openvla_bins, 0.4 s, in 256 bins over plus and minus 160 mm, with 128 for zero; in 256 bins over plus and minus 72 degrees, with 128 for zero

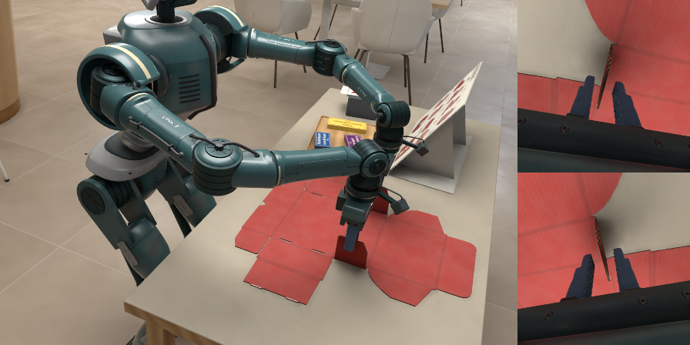R 202 148 1080, -6 85 53, -41 46 -79, 28. L 300 42 1268, -7 85 52, -42 45 -79, 26. Base. Camera 746, 7 -85 -52

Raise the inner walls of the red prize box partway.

81 111 116 139 132 124 96 98 93 148 117 125 132 95 128 128 128
